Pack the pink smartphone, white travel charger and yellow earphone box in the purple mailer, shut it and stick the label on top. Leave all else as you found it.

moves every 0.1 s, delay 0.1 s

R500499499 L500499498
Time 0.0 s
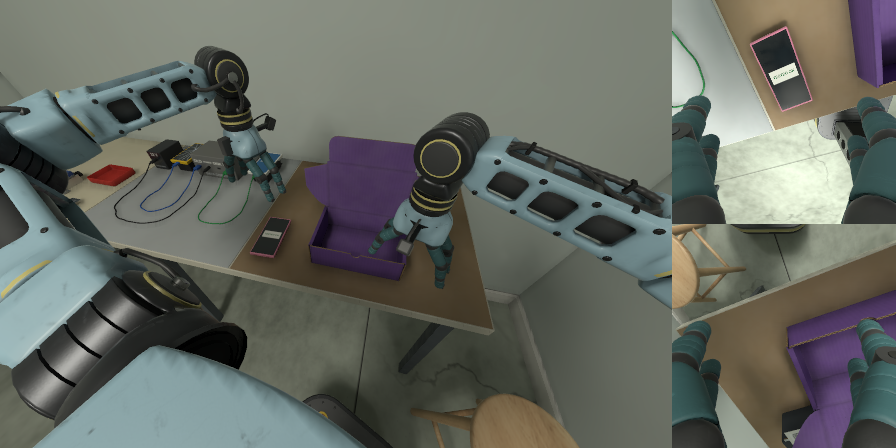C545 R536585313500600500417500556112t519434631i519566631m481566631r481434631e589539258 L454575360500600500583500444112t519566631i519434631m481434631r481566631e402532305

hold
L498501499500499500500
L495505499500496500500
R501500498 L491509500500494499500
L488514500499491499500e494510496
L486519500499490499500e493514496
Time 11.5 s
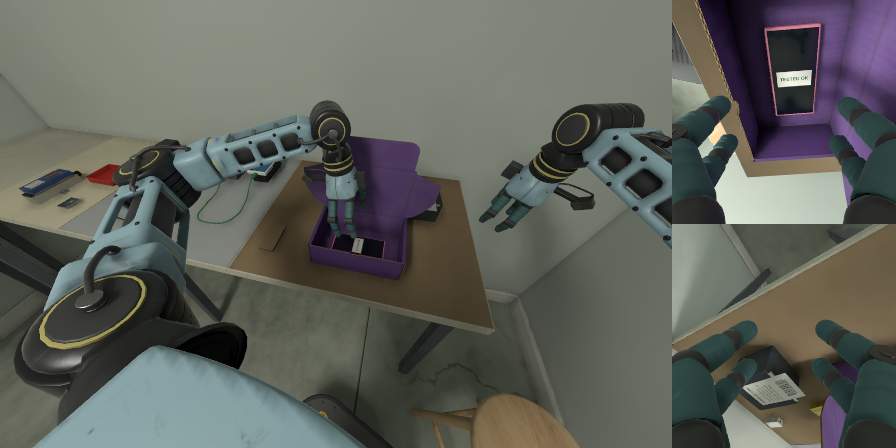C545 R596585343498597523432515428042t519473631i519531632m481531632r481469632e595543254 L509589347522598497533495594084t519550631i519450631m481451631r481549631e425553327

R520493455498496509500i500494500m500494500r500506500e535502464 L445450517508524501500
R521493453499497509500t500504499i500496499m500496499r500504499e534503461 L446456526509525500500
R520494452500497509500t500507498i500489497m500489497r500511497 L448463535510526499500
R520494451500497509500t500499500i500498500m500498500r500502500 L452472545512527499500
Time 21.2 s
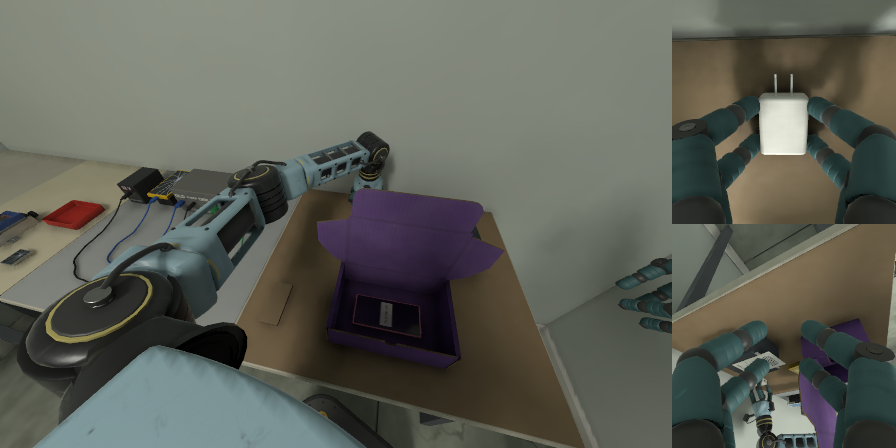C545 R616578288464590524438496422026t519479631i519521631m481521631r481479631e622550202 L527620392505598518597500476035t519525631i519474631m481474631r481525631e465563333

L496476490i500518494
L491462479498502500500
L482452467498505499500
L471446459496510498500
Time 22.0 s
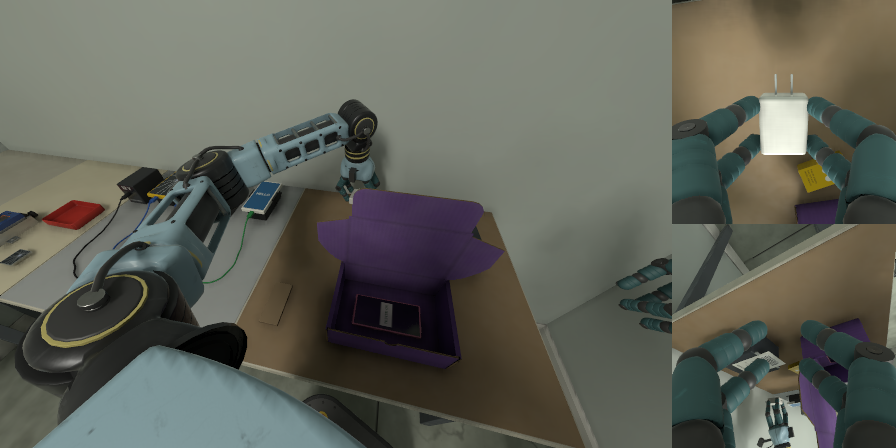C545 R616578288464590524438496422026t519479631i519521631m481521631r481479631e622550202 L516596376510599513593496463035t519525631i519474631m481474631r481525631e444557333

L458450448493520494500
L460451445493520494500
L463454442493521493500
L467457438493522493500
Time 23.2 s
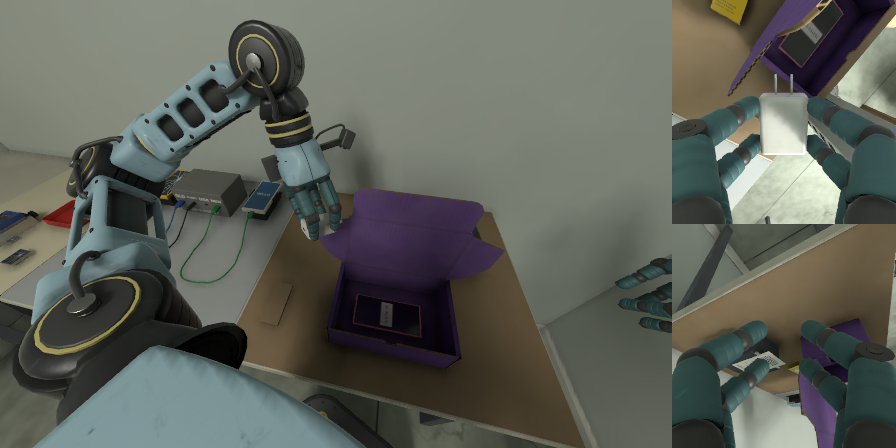C545 R617578288465590524438496422026t519479631i519521631m481521631r481479631e622550203 L495565314518597481541475412035t519525631i519474631m481474631r481525631e418548324

L538548467510531496500
L540553478512531495500
L538552486513528495500
L534547491513524495500
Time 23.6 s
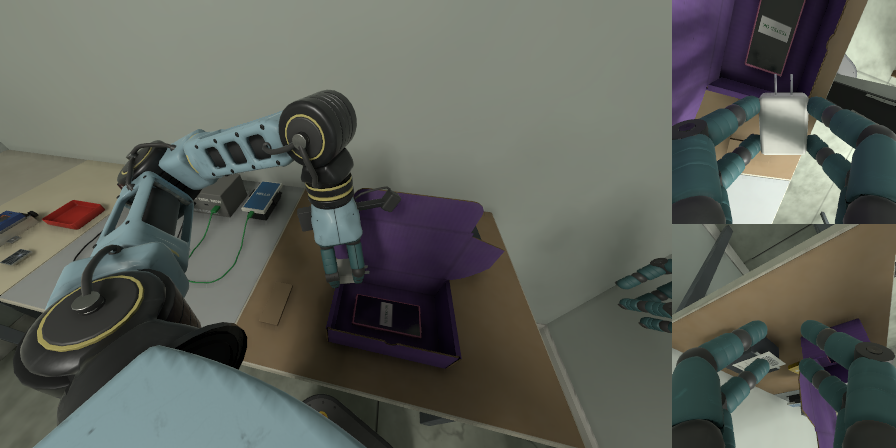C545 R616578288465590524438496422026t519479631i519521631m481521631r481479631e622550203 L507579302514598486507484401035t519525631i519474631m481474631r481525631e431552330

L527537495511519495500
L519527497508513496500
L511516498505508497500
L505508499
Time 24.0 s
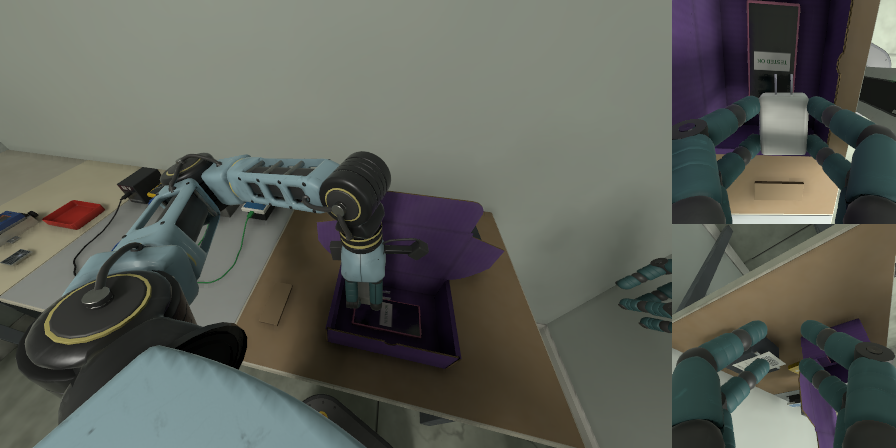C545 R616578288465590524438496422026t519479631i519521631m481521631r481479631e622550202 L517593300516599495483497402035t519525631i519474631m481474631r481525631e441558333

hold
hold
hold
L499505501
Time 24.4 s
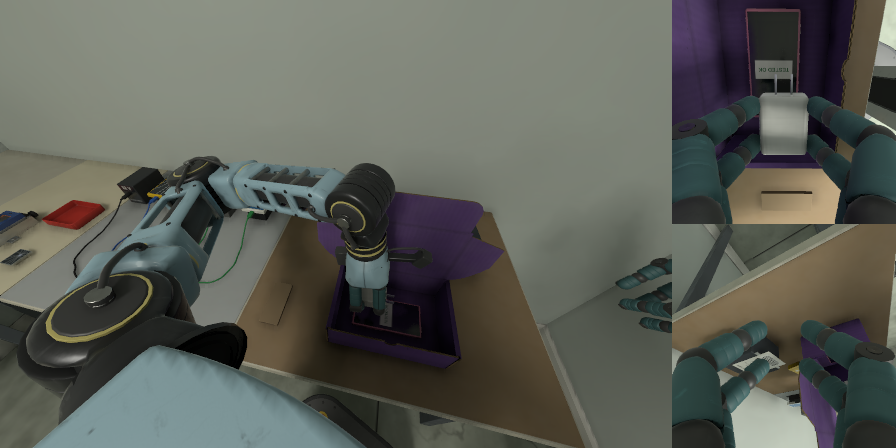C545 R616578288464590524438496422026t519479631i519521631m481521631r481479631e622550202 L518595300517598496479500402035t519525631i519474631m481474631r481525631e442559333

L500512503
L501523506500501500500
L501533508
L500538507
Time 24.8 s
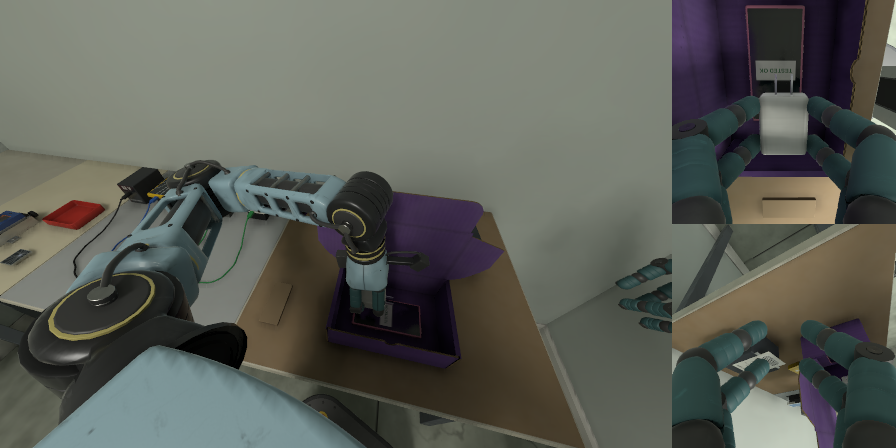C545 R616578288464590524438496422026t519479631i519521631m481521631r481479631e622550203 L519600301517598496479500402035t519525631i519474631m481474631r481525631e441561333

L499539504
L499534500
L499528499
L499519499
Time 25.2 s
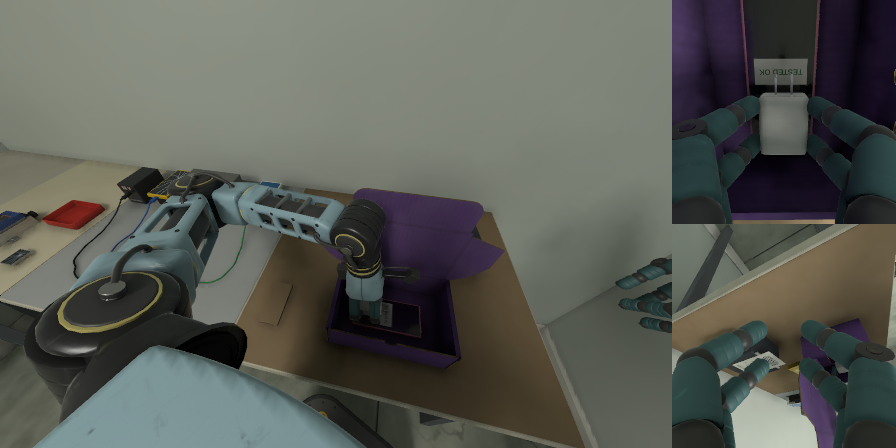C545 R616578288465590524438496422026t519479631i519521631m481521631r481479631e622550202 L519612303517599496478499402035t519525631i519474631m481474631r481525631e439566331

L499512500
L499506500
hold
hold
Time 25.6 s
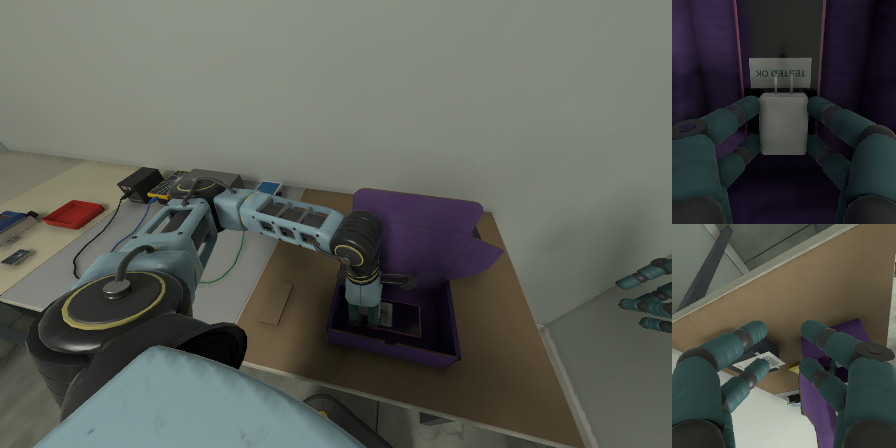C545 R616578288464590524438496422026t519479631i519521631m481521631r481479631e622550202 L519617303517598496478500402035t519525631i519474631m481474631r481525631e438568330

hold
Lt500492498i500513497m500513497r500488497
L500497499t500497499i500504499m500505499r500496499
L500494499t500501500i500499500m500499500r500501500
L499490499t500503500i500497500m500497500r500503500
L499479498t500505500i500495500m500495500r500505500
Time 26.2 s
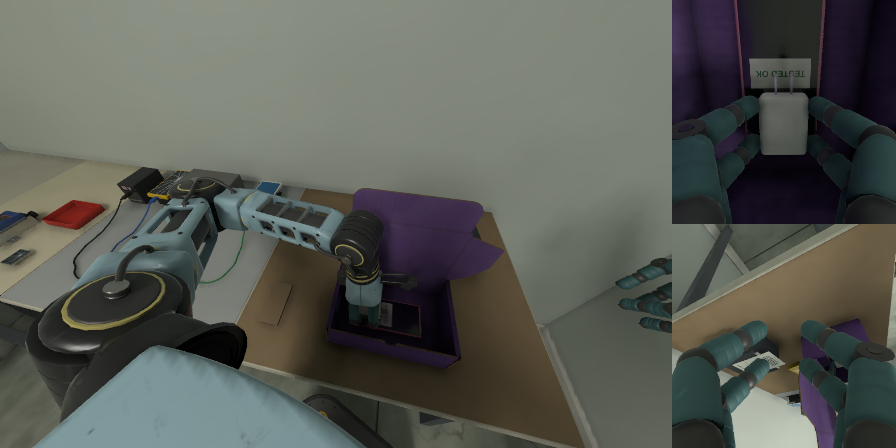C545 R616578288464590524438496422026t519479631i519521631m481521631r481479631e622550202 L519616303517598496478500402038t519526631i519473631m481473631r481527631e438568330

L498466497t500508500i500493500m500492500r500508500
L498451492t500506500i500495500m500494500r500506500e508478507
L498441488t500503500m500497500
L501432487499499498500r500501500
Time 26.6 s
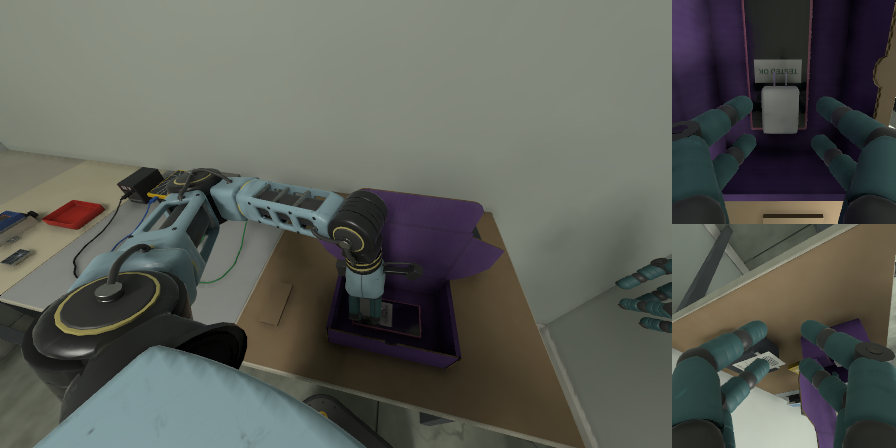C545 R616578288464590524438496422026t519479631i519521631m481521631r481479631e622550202 L519604301517598496479500402050t519533631i519467631m481467631r481533631e439564332

L505426489498498497500
L510422493498496495500
L513420497497495494500
L515419501497495493500
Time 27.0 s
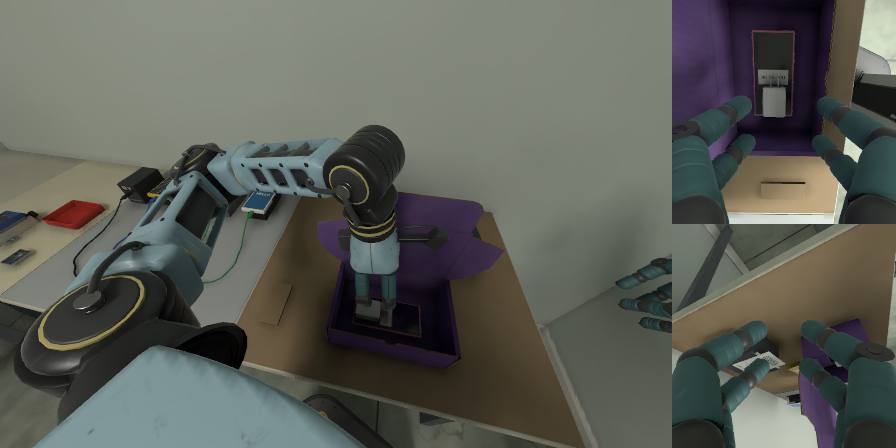C545 R616578288464590524438496422026t519479631i519521631m481521631r481479631e622550202 L521580299521598495481500402051t519534631i519467631m481466631r481534631e445554334

L516419505496495492500e516460499
L517422515496494491500e510458496
L518427527497494490500
L517439544497494490500
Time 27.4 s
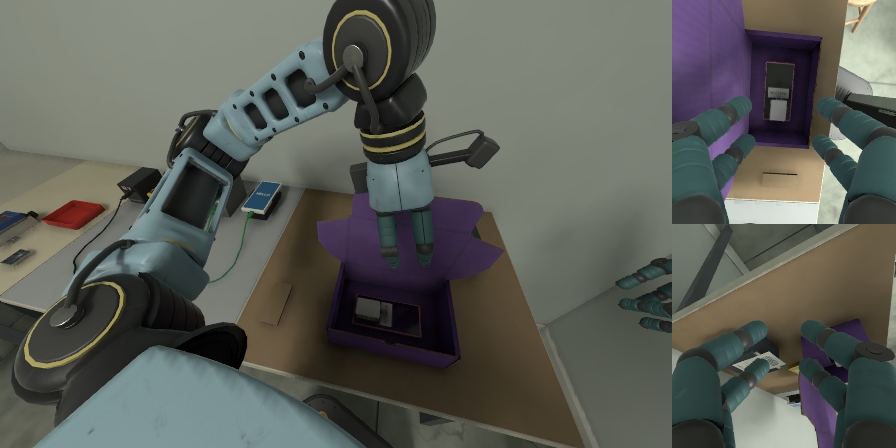C545 R616578288464590524438496422026t519479631i519521631m481521631r481479631e622550203 L527553301530595493487497401051t519534631i519467631m481466631r481534631e451542334

L515455558498494490500
L512477570499493493500
L509498576500493496500
L504522572501494502500
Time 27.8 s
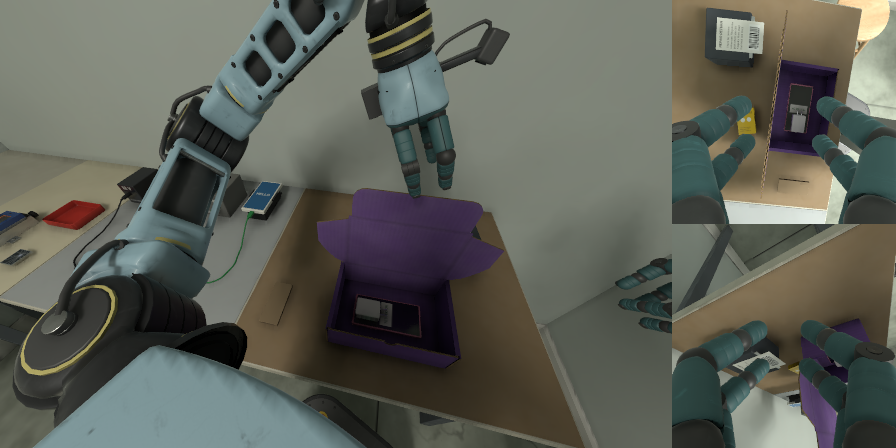C545 R616579288465590524438496422026t519479631i519521631m481521631r481479631e622550202 L532539320539592493494495400051t519534631i519467631m481466631r481534631e452537333

L500542564501495507500
L496559552502496511500
L494569542503497514500
L492575531503498515500
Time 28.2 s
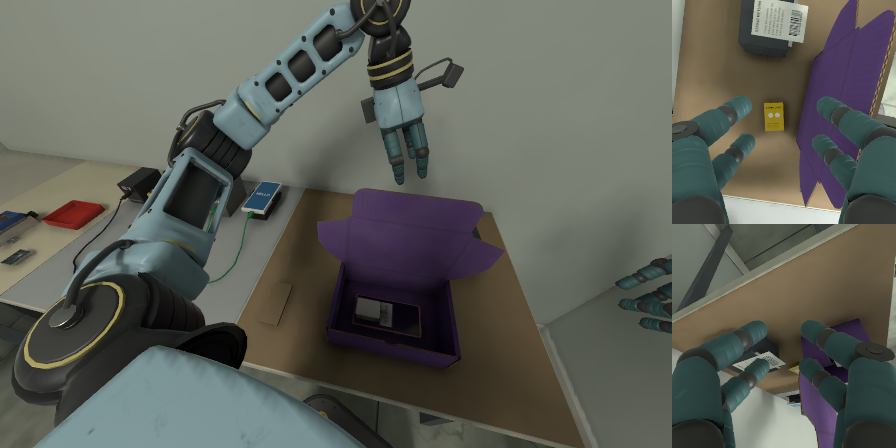C545 R616579288465590524438496422026t519479631i519521631m481521631r481479631e622550202 L533553341533594495499495400051t519534631i519467631m481466631r481534631e451542334

L490578523503498515500
L489580516502498514500
L488580510502499514500e497522500
L488579504502499513500
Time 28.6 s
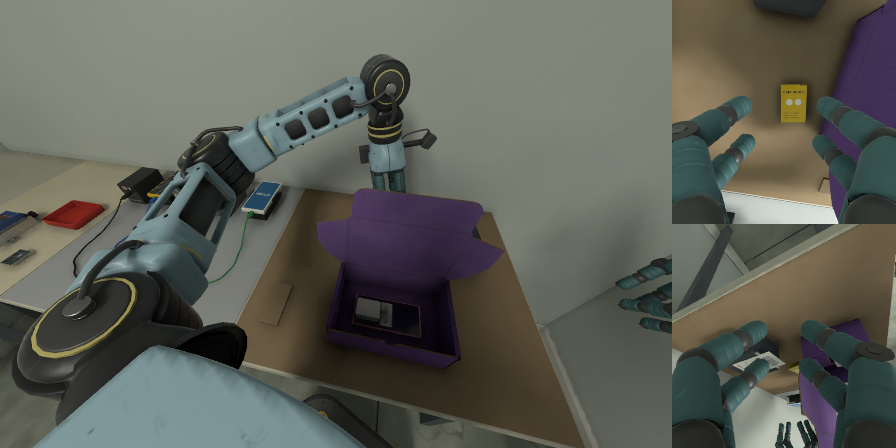C545 R616578288465590524438496422026t519479631i519521631m481521631r481479631e622550202 L529579349516599497502497400051t519534631i519467631m481466631r481534631e450550335

L488577499502499512500
L489568495502499509500
L491557492502500507500
L493540491501500504500
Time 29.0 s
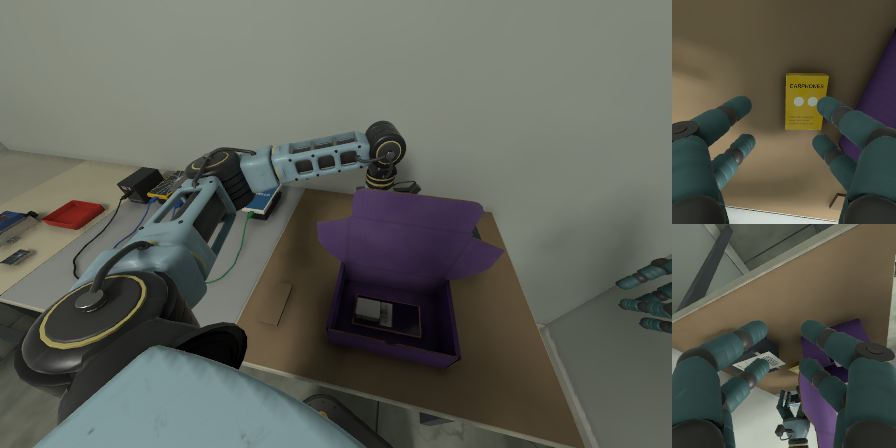C545 R616578288464590524438496422026t519479631i519521631m481521631r481479631e622550202 L526604349503600499503499400051t519534631i519467631m481466631r481534631e449557334

L495526491
L497513494
hold
hold
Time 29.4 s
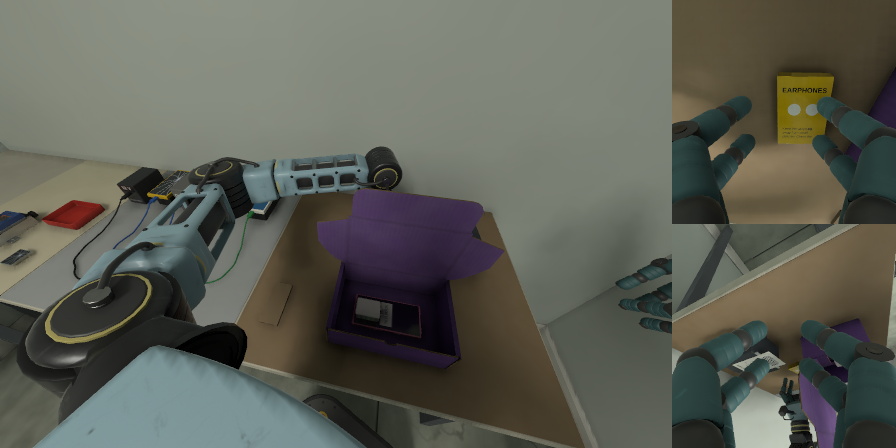C545 R616578288464590524438496422026t519479631i519521631m481521631r481479631e622550202 L524613346500600500503500400051t519534631i519467631m481466631r481534631e449561334

hold
L498503494t500506500i500494500m500494500r500506500
L497507489t500510500i500490500m500490500r500510500
L496514487
L497518488500501500500
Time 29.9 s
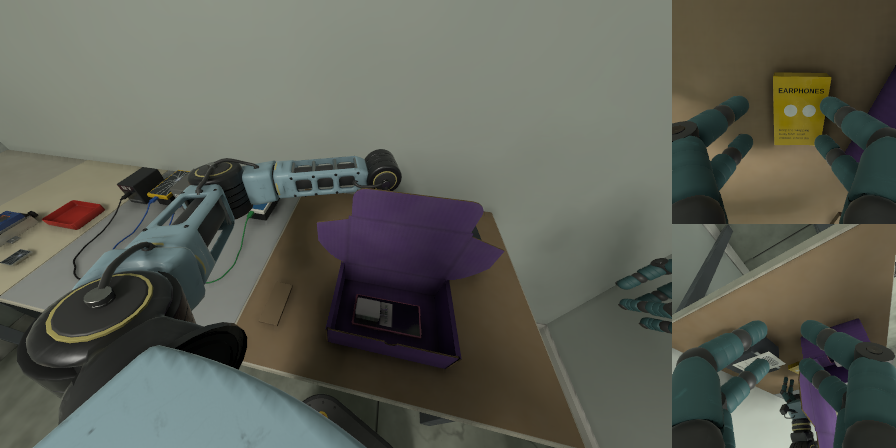C545 R616578288464590524438496422026t519479631i519521631m481521631r481479631e622550202 L524614345500600500503500400059t519538631i519463631m481463631r481538631e448562333

L498518492
L498513495
L499507498
L499503499
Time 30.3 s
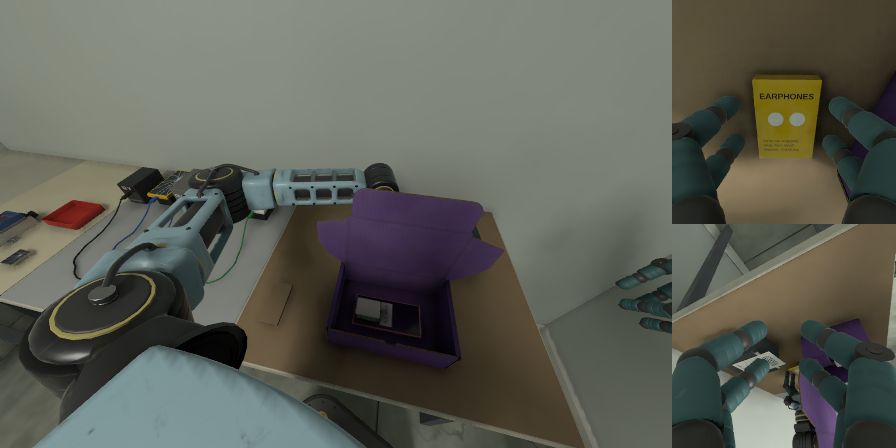C545 R616578288464590524438496422026t519479631i519521631m481521631r481479631e622550202 L523620342500600500502500400070t519543631i519457631m481457631r481543631e447564333

hold
hold
hold
Lt500495500i500505500m500504500r500495500
hold
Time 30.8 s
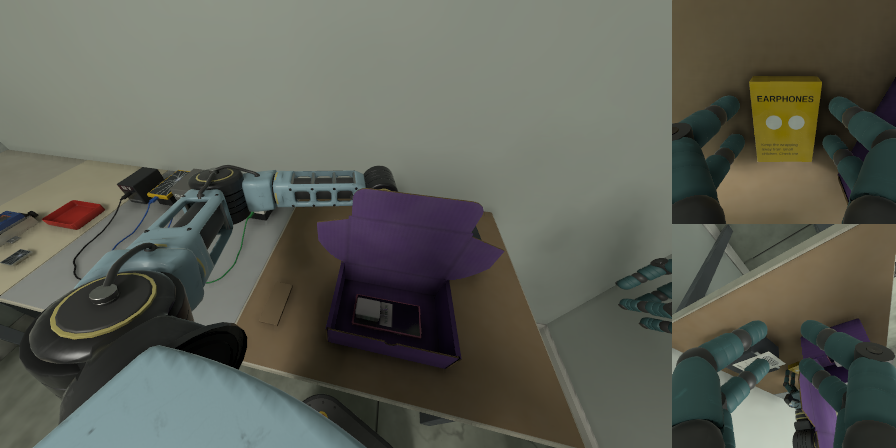C545 R616578288464590524438496422026t519479631i519521631m481521631r481479631e622550202 L523621342500600500502500400070t519543631i519457631m481457631r481543631e447564333

Lt500495500m500504500r500495500
Lt500495500i500505500m500504500r500495500
Lt500495500i500505500m500504500r500495500
Lt500495500i500505500m500505500r500495500
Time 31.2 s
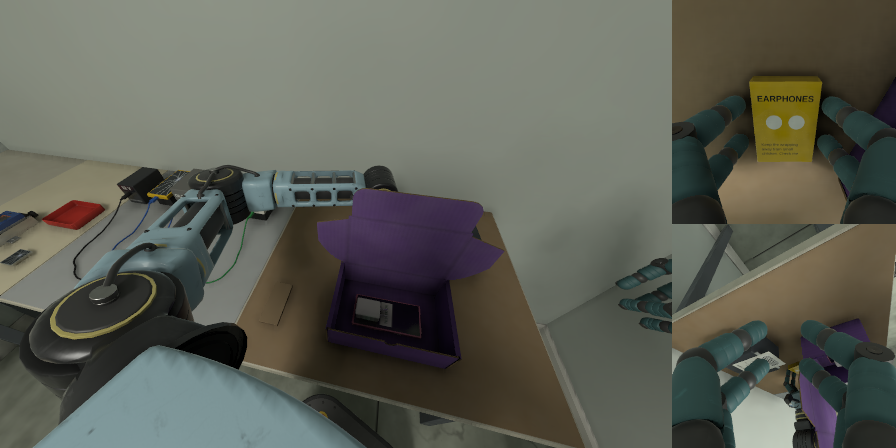C545 R616578288464590524438496422026t519479631i519521631m481521631r481479631e622550202 L523621342500600500502500400058t519537631i519462631m481461631r481538631e447564333

Lt500495500i500505500m500505500r500495500
Lt500495500i500505500m500505500r500495500
Lt500495500i500505500m500505500r500495500
Lt500501500i500500499m500505500r500495500
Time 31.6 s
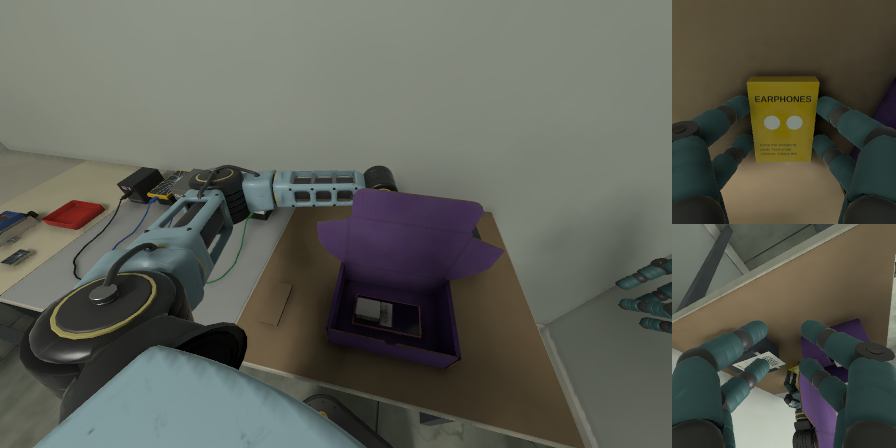C545 R616578288464590524438496422026t519479631i519521631m481521631r481479631e622550202 L523621342500600500502500400049t519532631i519466631m481466632r481532631e447564333

Lt500498499i500504499m500503499r500497499
Lt500495499i500510498m500508498r500492498
Lt500490498i500515497m500513497r500487497
Lm500514497r500486497
L499496500
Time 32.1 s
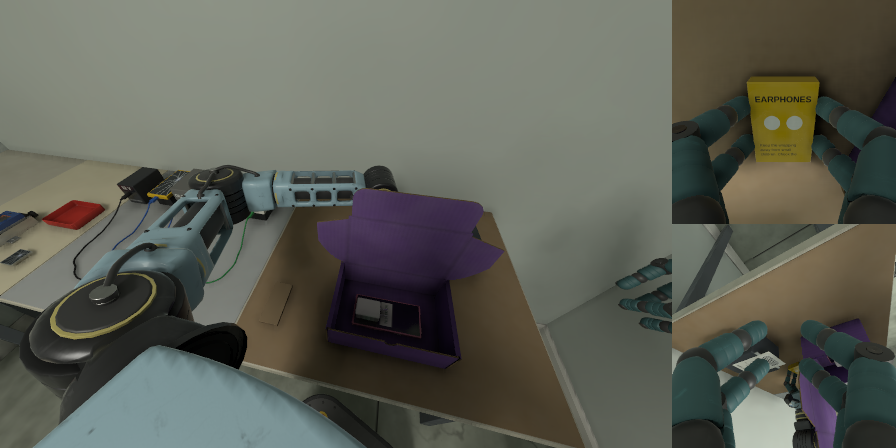C545 R616578288464590524438496422026t519479631i519521631m481521631r481479631e622550202 L523621342500600500502500400047t519531631i519468631m481468631r481531631e447564333

L500490502i500514498m500513498
L500481508
L500473518
L492472528500502500500
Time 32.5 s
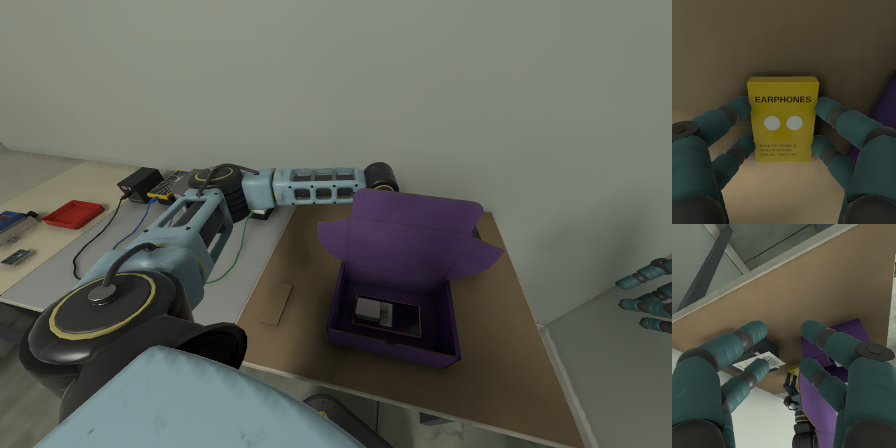C545 R616578288464590524438496422026t519479631i519521631m481521631r481479631e622550202 L523618343500600500502500400046t519531630i519468631m481468631r481531631e447563333

L477478536500505500500
L460487539500508500500
L446494540500510500500
L442498537500511500500
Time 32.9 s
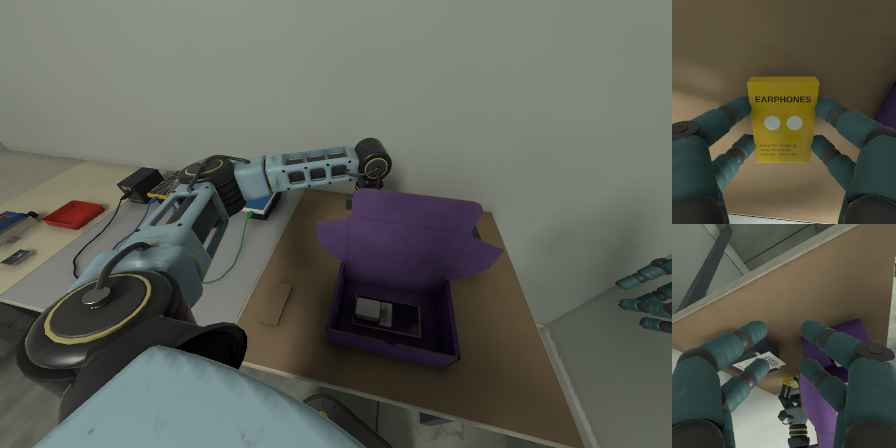C545 R616579288464590524438496422026t519479631i519521631m481521631r481479631e622550202 L518610353500600499498499400046t519531630i519468631m481468631r481531631e443560333

L446500532501510500500
L457501525501507500500
L470501517501505501500
L482500510
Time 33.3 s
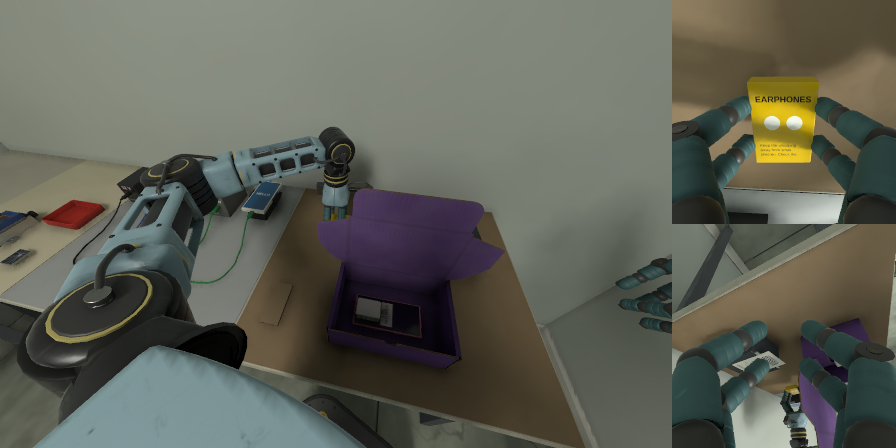C545 R616578288465590524438496422026t519479631i519521631m481521631r481479631e622550202 L500610365501600500486500401046t519531630i519468631m481468631r481531631e432558330

hold
L496499501
hold
hold
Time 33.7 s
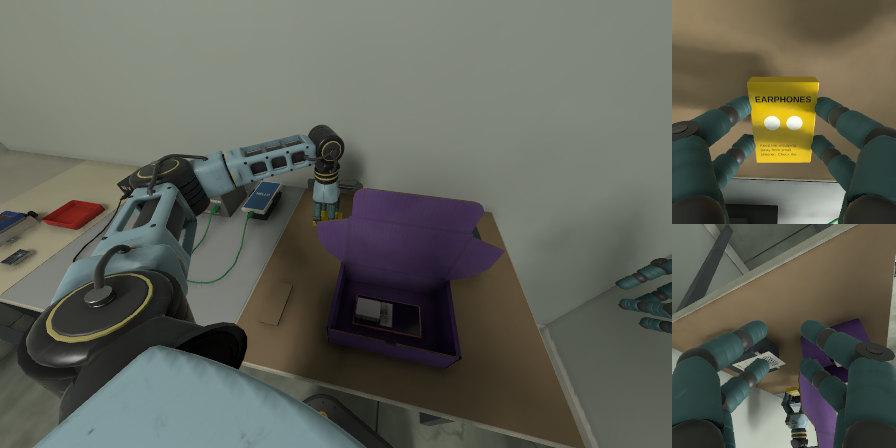C545 R616578288465590524438496422026t519479631i519521631m481521631r481479631e622550202 L496610367500600500484500401046t519531630i519468631m481468631r481531631e429558329

hold
B499500501
B494496509
B485489524
B475480541
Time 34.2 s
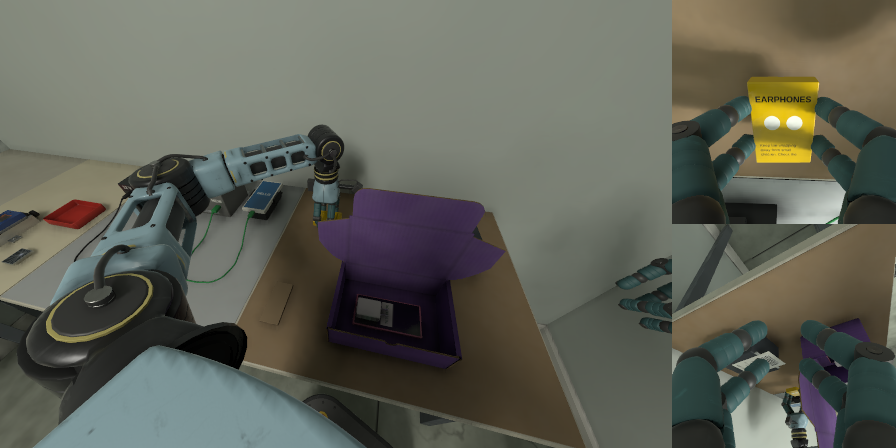C545 R616579288464590524438496422026t519479631i519521631m481521631r481479631e622550201 L495611367500600500484500401046t519531630i519468631m481468631r481531631e429558328

B466474555
B461469565
B458466570
B458465570
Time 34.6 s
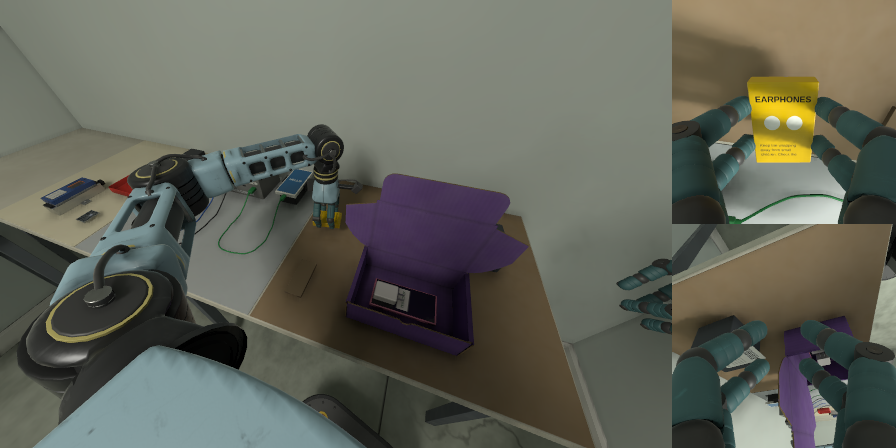C545 R616578287465590524438496422026t519479631i519521631m481521631r481479631e622550202 L495610367500600500484500401046t519531630i519468631m481468631r481531631e429558329

B461468565
B467474556
B475481542
B484489525
